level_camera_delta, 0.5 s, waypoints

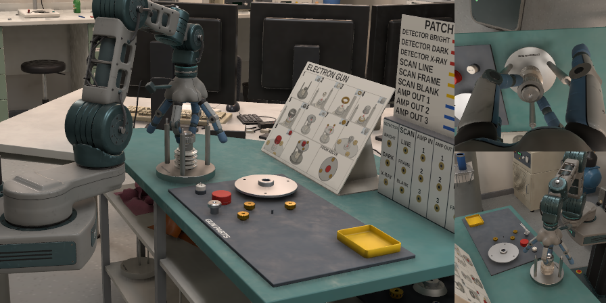R -101 513 1842, 0 100 0, 39 0 92, 46, tips 0 -33 156, 106 0 152, 0 32 157, -108 0 150. Base. Camera 625, 0 29 96, 100 -2 0

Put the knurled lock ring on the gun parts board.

R499486499500500500486t500514495i492500503m500477490r509500505 B500500500
